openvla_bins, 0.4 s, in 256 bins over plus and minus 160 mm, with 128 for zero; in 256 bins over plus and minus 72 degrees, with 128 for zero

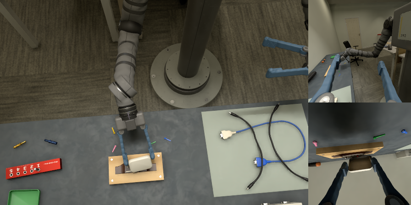R -54 196 922, 21 96 17, 97 -22 7, 79. L 351 -140 791, -98 -12 13, 17 -80 58, 124. Camera 1001, -1 -32 -95

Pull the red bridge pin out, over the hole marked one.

127 124 132 128 128 128 141 128 128 128 128 128 128 255
